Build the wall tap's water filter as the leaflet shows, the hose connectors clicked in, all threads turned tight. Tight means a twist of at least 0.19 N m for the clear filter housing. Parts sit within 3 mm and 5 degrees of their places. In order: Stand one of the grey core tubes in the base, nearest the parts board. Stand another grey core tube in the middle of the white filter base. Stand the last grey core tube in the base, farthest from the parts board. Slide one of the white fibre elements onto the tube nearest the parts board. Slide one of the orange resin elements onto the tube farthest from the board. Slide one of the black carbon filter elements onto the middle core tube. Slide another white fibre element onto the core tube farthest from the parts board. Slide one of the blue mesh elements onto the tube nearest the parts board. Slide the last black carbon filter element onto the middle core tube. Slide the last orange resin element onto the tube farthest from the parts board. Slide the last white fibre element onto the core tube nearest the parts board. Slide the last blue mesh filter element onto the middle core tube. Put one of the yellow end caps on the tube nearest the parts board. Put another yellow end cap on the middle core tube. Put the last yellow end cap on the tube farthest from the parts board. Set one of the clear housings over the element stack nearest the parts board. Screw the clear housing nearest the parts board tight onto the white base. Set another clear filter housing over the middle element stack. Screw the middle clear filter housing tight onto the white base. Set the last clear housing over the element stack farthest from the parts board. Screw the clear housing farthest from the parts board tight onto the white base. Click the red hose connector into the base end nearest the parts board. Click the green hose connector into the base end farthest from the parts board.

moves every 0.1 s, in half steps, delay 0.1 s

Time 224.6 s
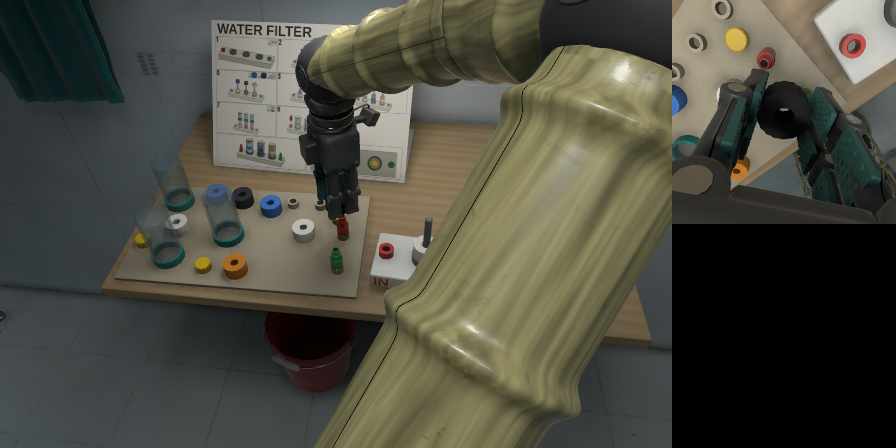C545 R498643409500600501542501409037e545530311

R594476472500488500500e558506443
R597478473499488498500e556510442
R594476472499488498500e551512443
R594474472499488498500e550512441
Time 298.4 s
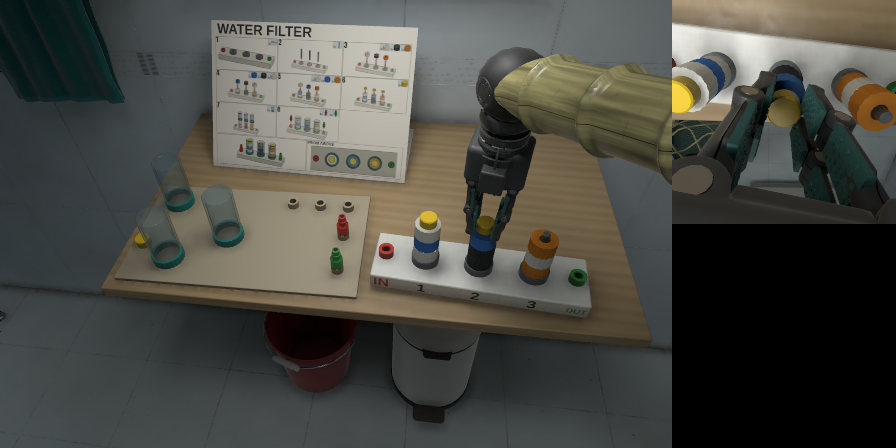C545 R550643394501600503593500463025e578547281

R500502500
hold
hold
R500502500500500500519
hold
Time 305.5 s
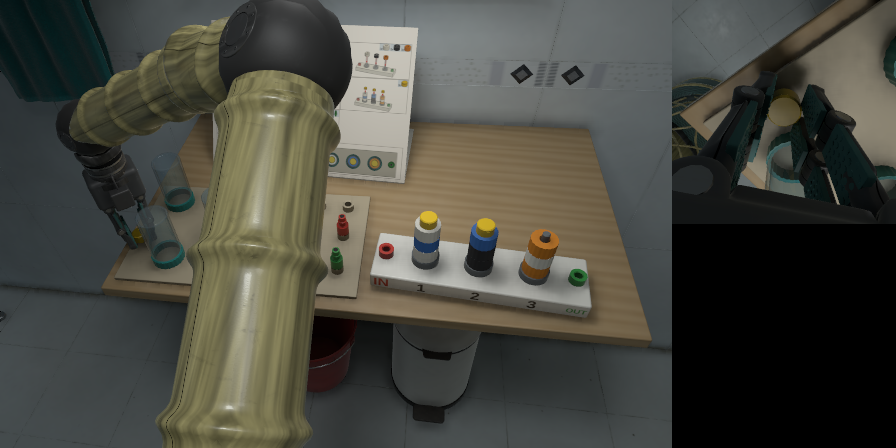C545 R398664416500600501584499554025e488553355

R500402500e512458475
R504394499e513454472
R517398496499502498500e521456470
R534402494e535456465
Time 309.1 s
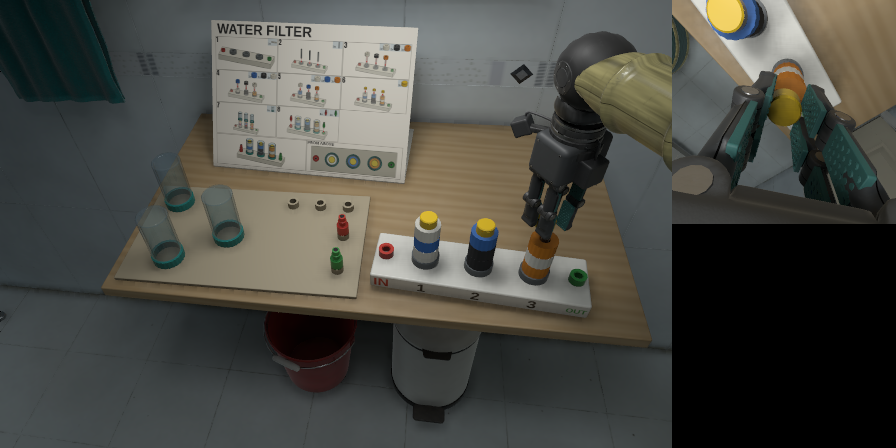C545 R571637389501600501588499547025e589560271

R501500502500500500500
hold
hold
R497500499
hold
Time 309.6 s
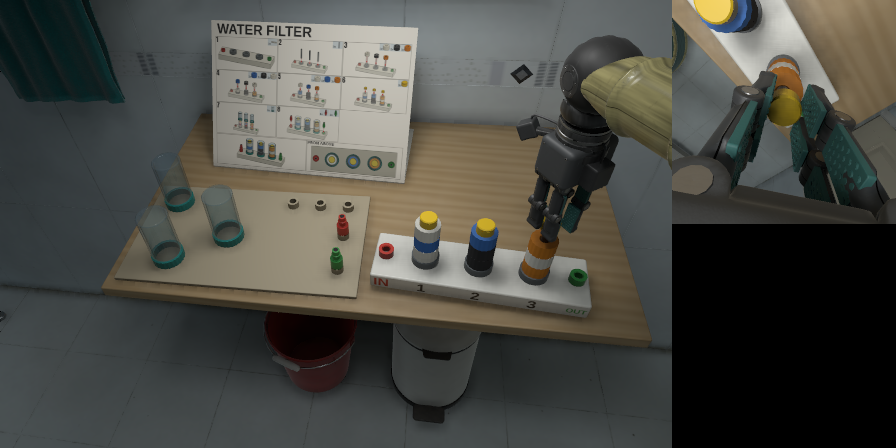C545 R572637389500600501588499547025e589561270

R496498501
hold
hold
hold
R497508499
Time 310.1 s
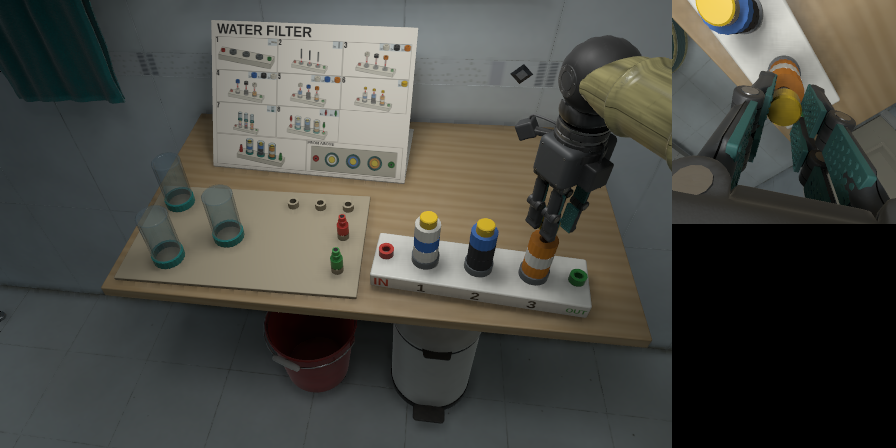C545 R572637389500600501588499547025e589561270

R496516501
R498518501
R498516501
R498516501
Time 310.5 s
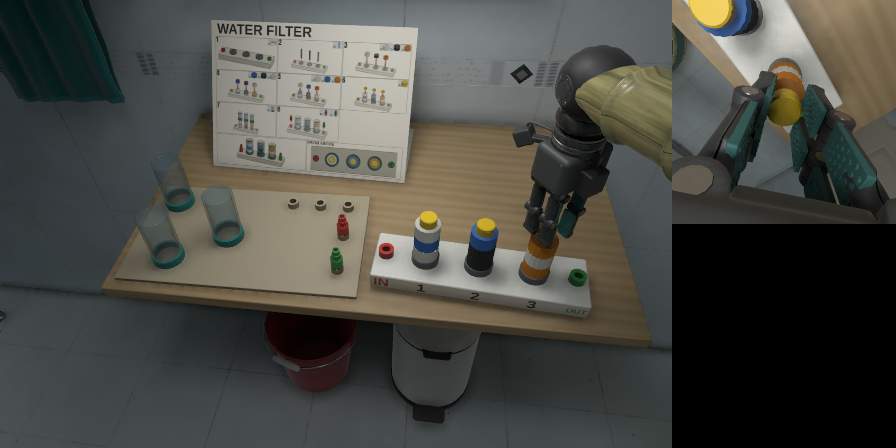C545 R571641389500600501588499547025e589561271

R500516500
R499510498
hold
hold
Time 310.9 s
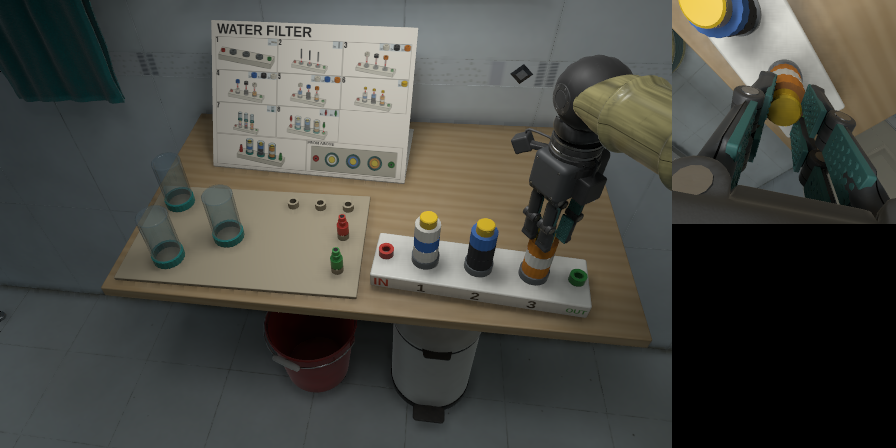C545 R571643389501600501588499547025e590562271

hold
R498502501500500500519
hold
hold
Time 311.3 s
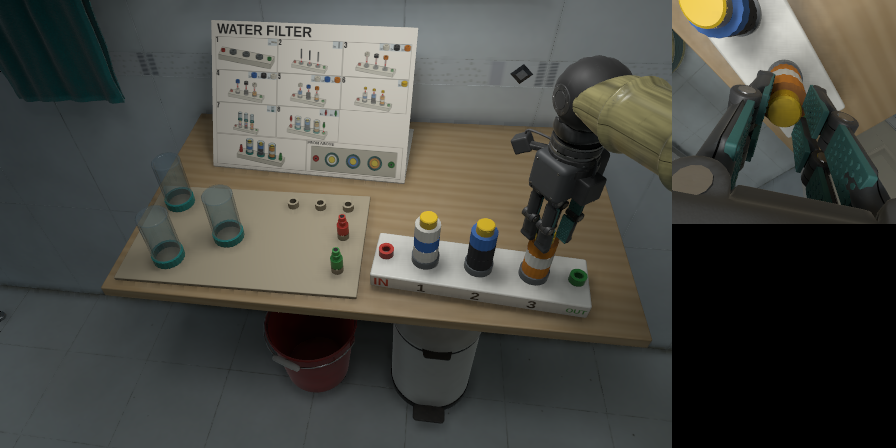C545 R571643389501600501588499547045e590562271

hold
R497494499500500500528
R489478502
R476460506e494486502
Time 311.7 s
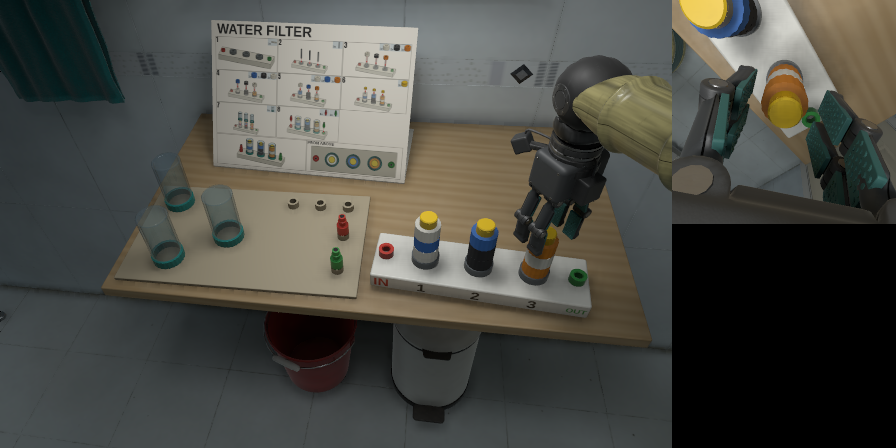C545 R571642389500600501588499547073e589561271

R447456513e487480513
R419464519e480472528
R403480523e473470539
R395490525e471472547
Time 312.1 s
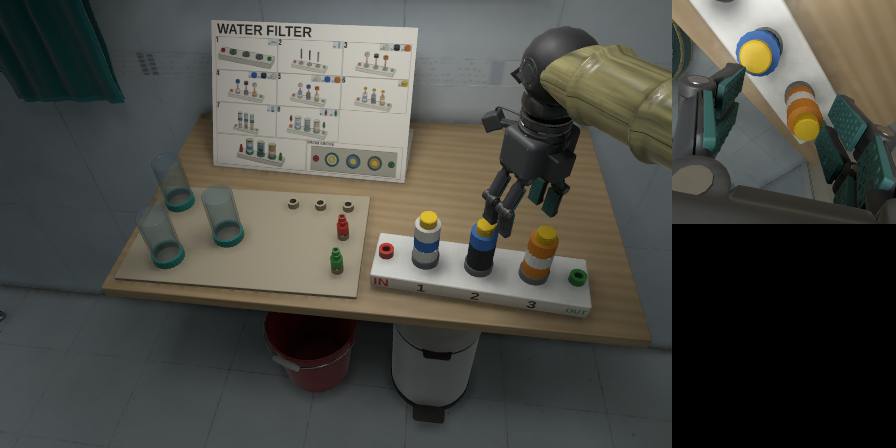C545 R555634393501600501588499547072e585556277

R395498525e469476551
R395502525e467476552
R392504525e464478555
R393502527e461478557
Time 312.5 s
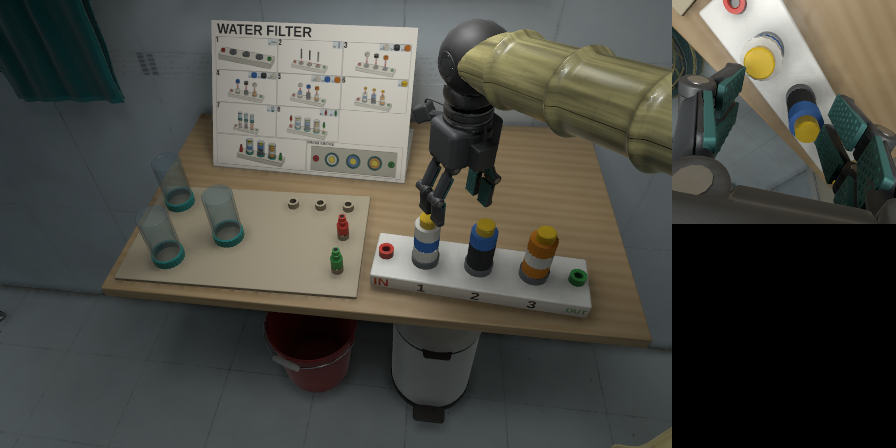C545 R531635398501600501588499547072e577550289

R397502524e459482558
R395502523e456482557
R394502524e452482558
R395502525e448484560
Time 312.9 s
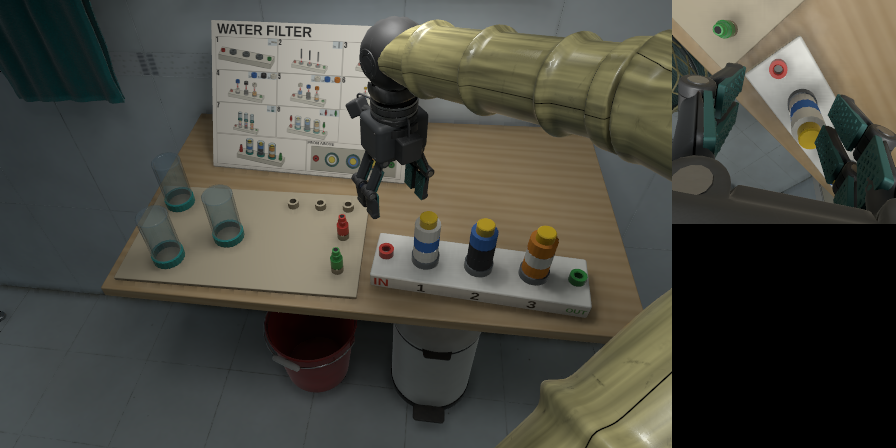C545 R508636403501600501588499547072e567546302

R393502527e446484559
R395502525e444488560
R395502525e441490560
R397502524e439490556
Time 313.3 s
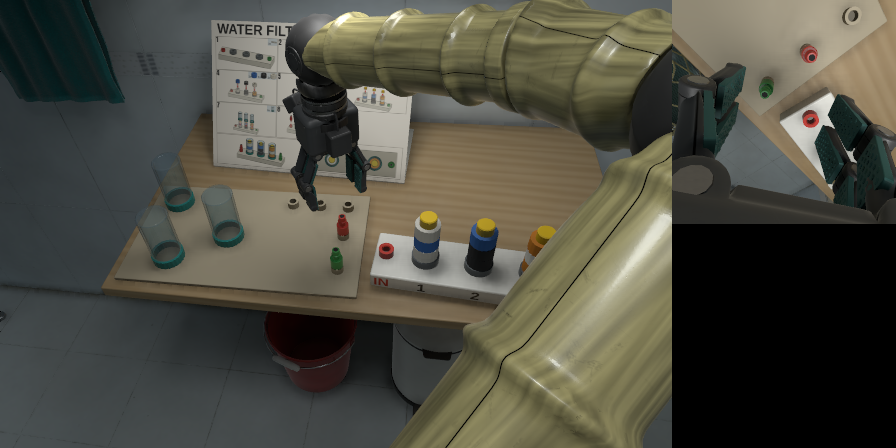C545 R485636409501600501588499547072e554542316

R397502524e436492556
R394502524e432496556
R394504524e430498553
R397504524e428500551
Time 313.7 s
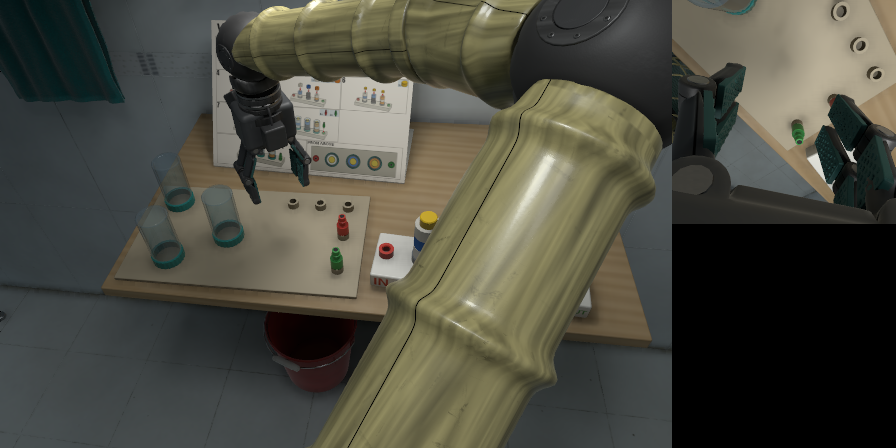C545 R461637414501600501588499547072e538541328

R401506524e429502549
R407510522e432506546
R425516517e446510538
R448520512e461510528
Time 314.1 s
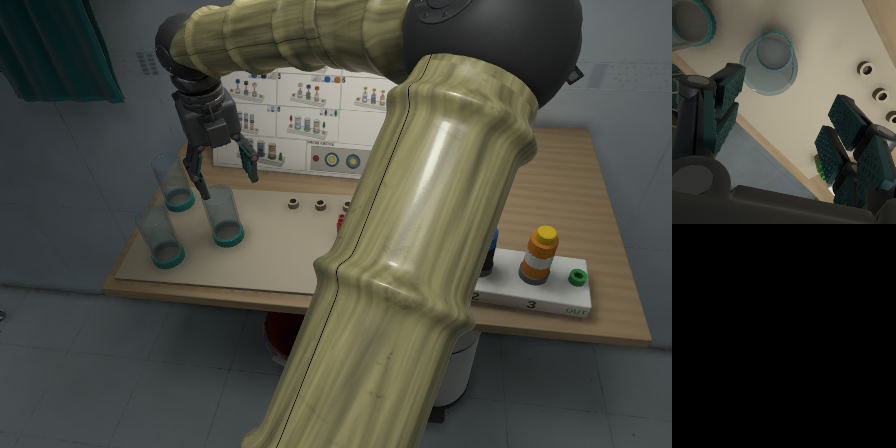C545 R441640419501600500588499547072e523542338

R474514505e481508515
R493506500e496504505
Re503502501
hold
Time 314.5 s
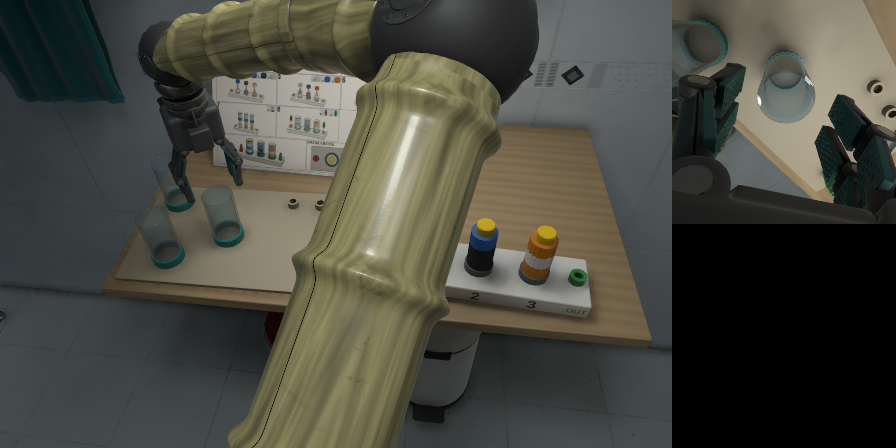C545 R438642419500600501588499547072e521543340

hold
hold
R502498499
R503498501
hold
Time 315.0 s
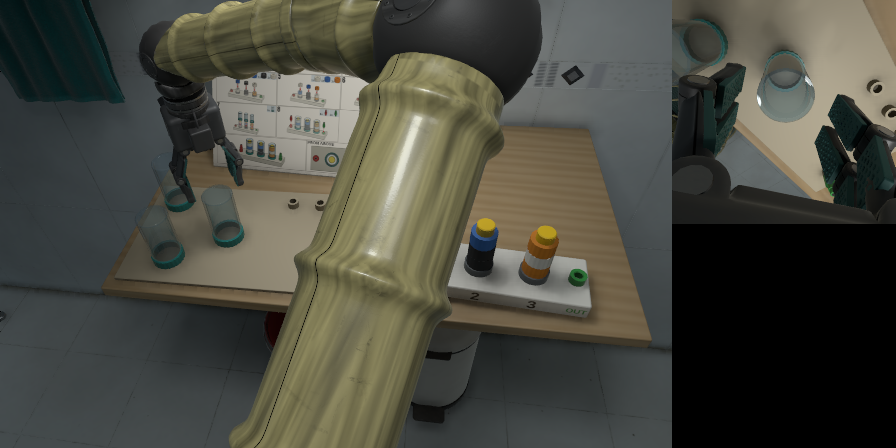C545 R438641419500600501588499547072e521543340

hold
hold
R500520500
R500540500
R500546500e499520513
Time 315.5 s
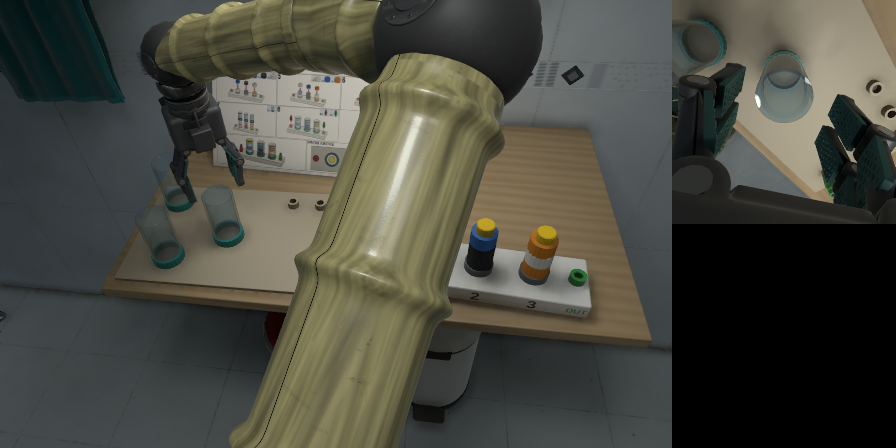C545 R438644419500600501588499547072e520545341

R500542500e499520513
R500530500e499514510
R500518500e499508506
Re499502503
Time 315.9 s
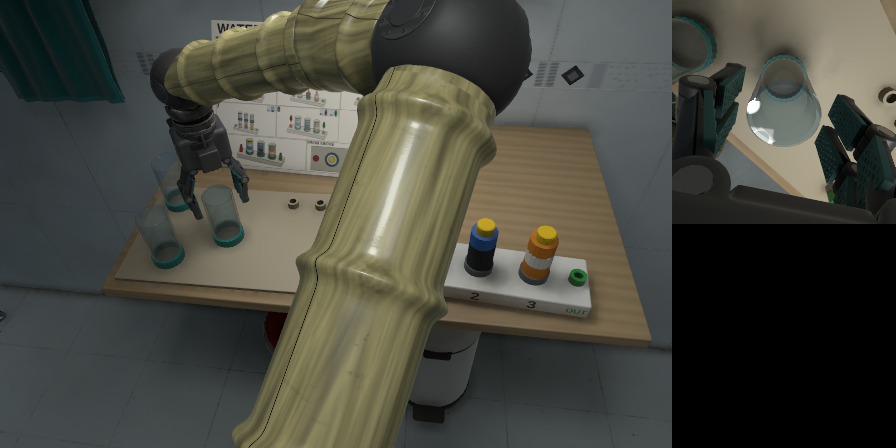C545 R438652420500600501588499547072e520548343

R499502498
hold
R500500500500500500478
hold
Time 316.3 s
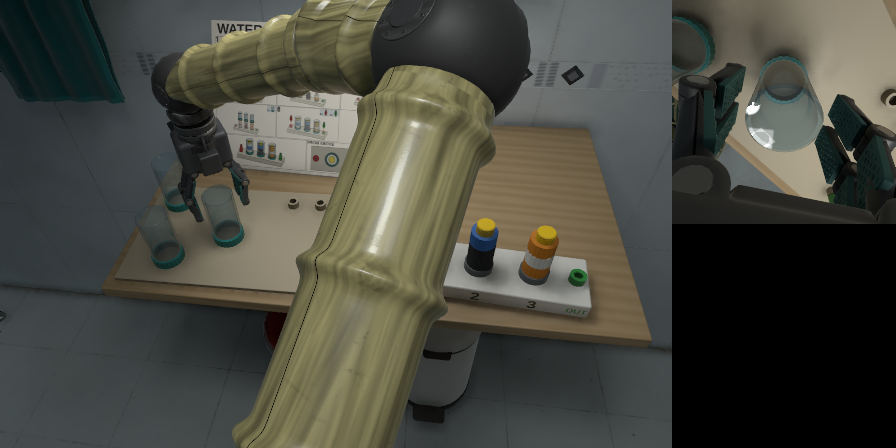C545 R438653419500600501588499547072e521548343

hold
hold
R500496500
R502476499
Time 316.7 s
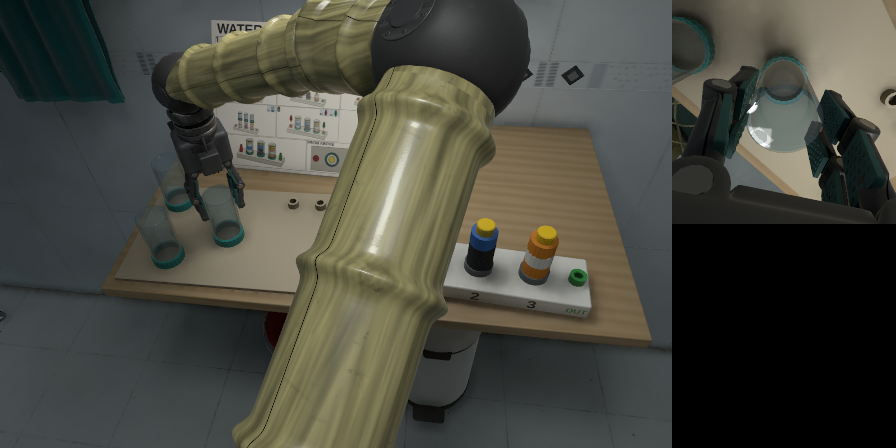C545 R438653419500600501588499547053e521548343

R509450496e510480482
R531434492e527474468
R553430487e542472458
R575436483e555474450
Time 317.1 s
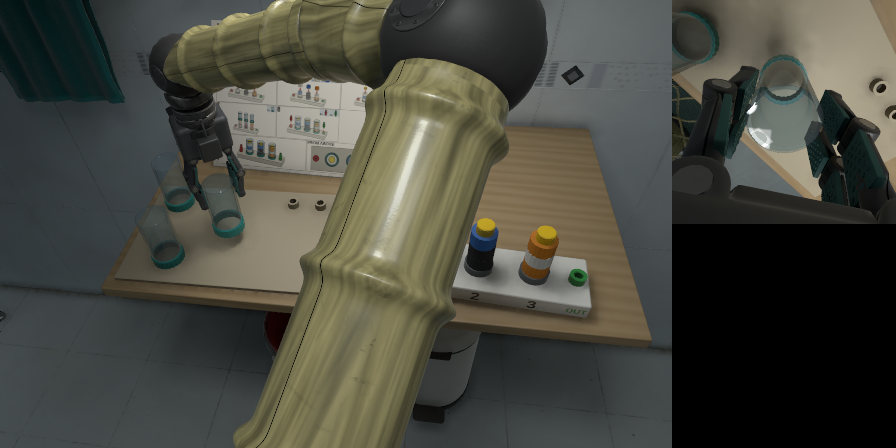C545 R443642418500600501588499547053e526542337

R587450477e565482446
R596462476e568488444
R601468475499500498500e568492444
R601472475e567496442
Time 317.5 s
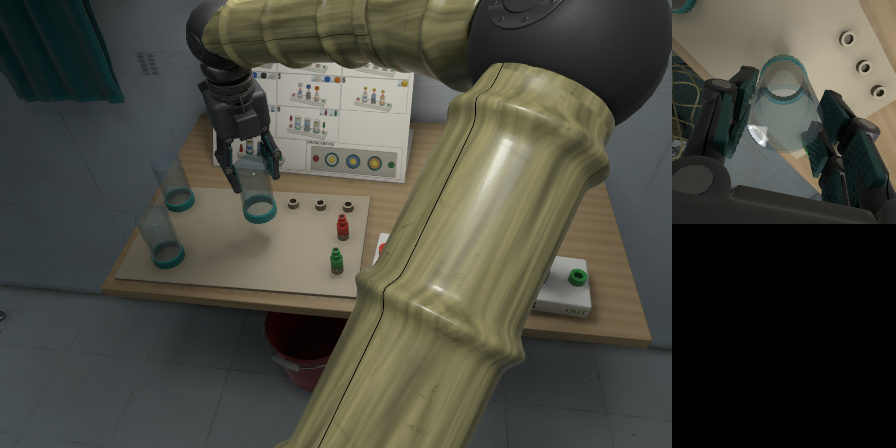C545 R463631414500600501588499547053e542539324

R601472475e564498441
R599474476e561502439
R601472475e558502439
R601472475e555504438
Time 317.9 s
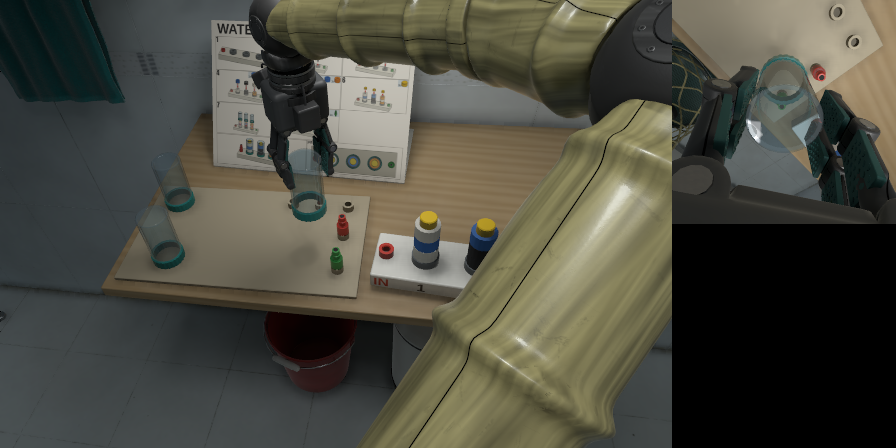C545 R485625408500600501588499547053e556539310

R599472476e553506439
R598474474e549508440
R599474476e546508439
R596476476e542512444
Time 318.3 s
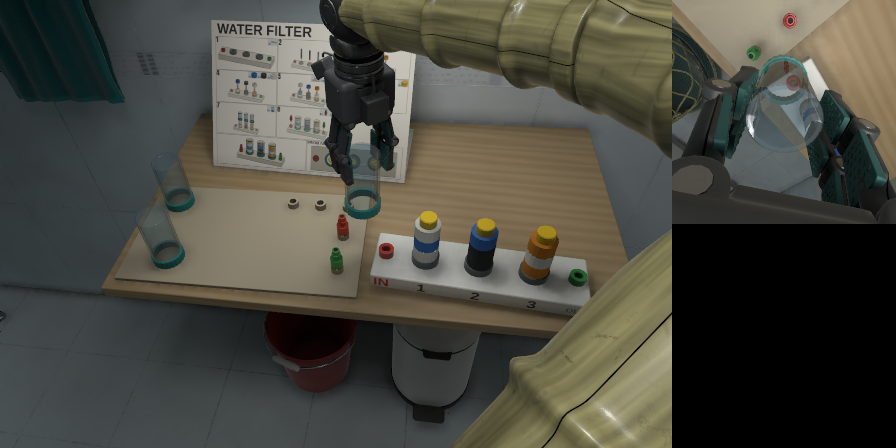C545 R508619403500600501588499547053e567541296

R590482477e538514449
R573494481
R552504488
R526506495
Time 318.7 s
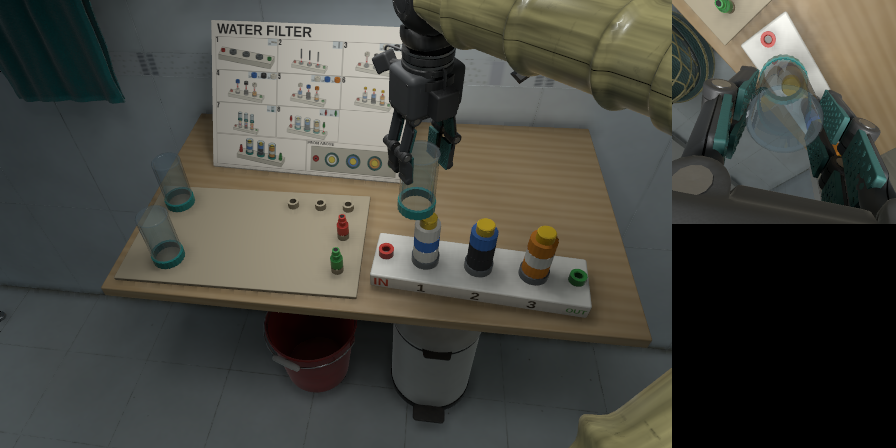C545 R526616399500600501588499547053e574544287

R507502500
hold
hold
R499500498
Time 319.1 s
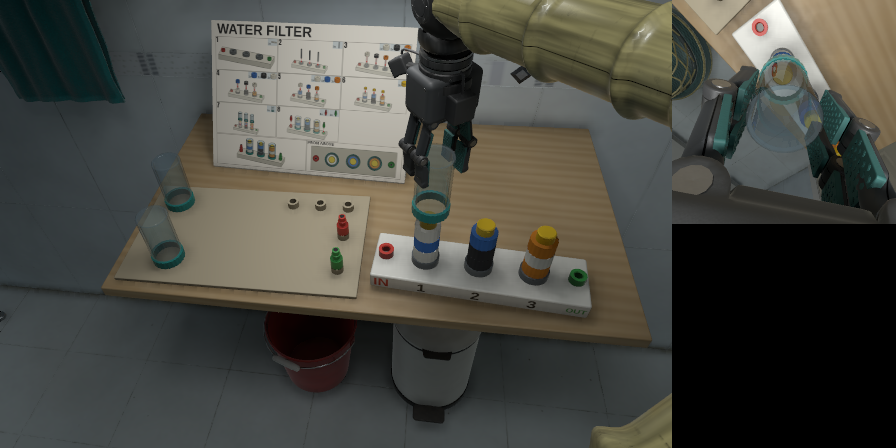C545 R529617398501600501588499547053e575544287

hold
R497508499
R496522501499500498500
R496542501e504514509
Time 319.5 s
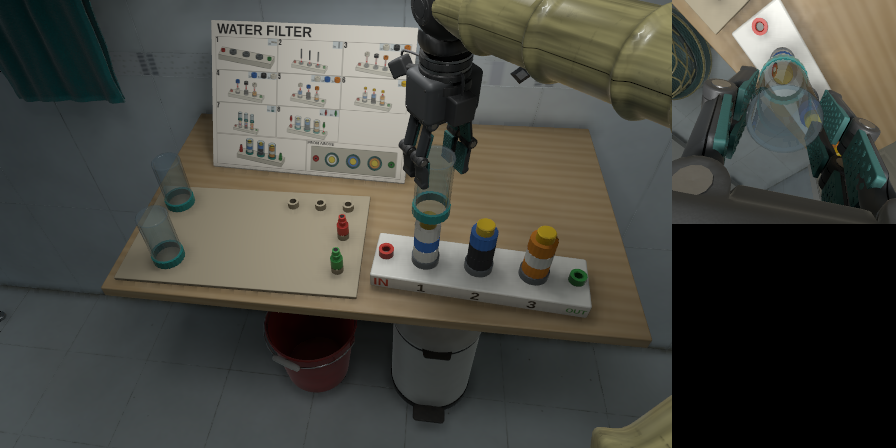C545 R528619398501600501588499547053e575545288

R497560499e509524511
R499570498e510526512
R499570498e509524513
R498560501e506520513
